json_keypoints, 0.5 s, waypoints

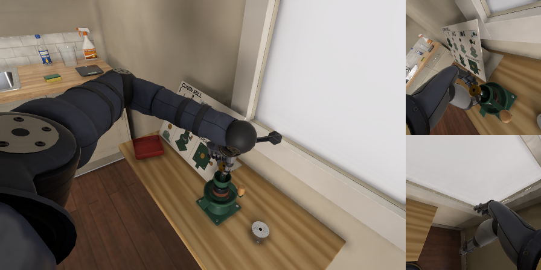R 547 17 549, 0 0 -100, 100 0 0, 96, tips 15 -12 123, 21 106 124, 4 106 125, -13 107 122, -28 104 102. L 441 432 196, 0 0 -100, -15 -99 0, 23, tips 15 -27 124, 24 -66 125, 6 -65 125, -10 -43 56, -22 -42 51. Camera 195 12 661, 30 75 -59, 94 -34 5
{"right": {"points": [546.8, 17.4, 668.7, 488.7, 17.4, 548.8, 604.7, 17.4, 548.7], "thumb": [14.9, -12.0, 123.1], "index": [21.1, 105.6, 124.2], "middle": [3.9, 106.3, 125.3], "ring": [-12.6, 106.7, 121.6], "little": [-28.2, 104.3, 102.2]}, "left": {"points": [441.0, 431.6, 316.3, 437.4, 410.8, 196.2, 444.0, 453.6, 196.4], "thumb": [14.9, -27.2, 124.3], "index": [23.7, -65.8, 125.3], "middle": [5.6, -65.3, 124.8], "ring": [-10.5, -43.0, 55.8], "little": [-21.9, -41.8, 50.5]}}

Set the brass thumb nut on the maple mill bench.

{"right": {"points": [546.4, 17.5, 668.8, 488.4, 17.4, 548.8, 604.4, 17.5, 548.8]}, "left": {"points": [362.3, 441.9, 296.2, 353.9, 430.6, 176.2, 370.6, 453.8, 176.2], "thumb": [16.8, -42.5, 119.7], "index": [21.8, -55.8, 122.7], "middle": [5.7, -60.7, 123.1], "ring": [-10.2, -42.4, 56.0], "little": [-21.5, -41.7, 50.5]}}
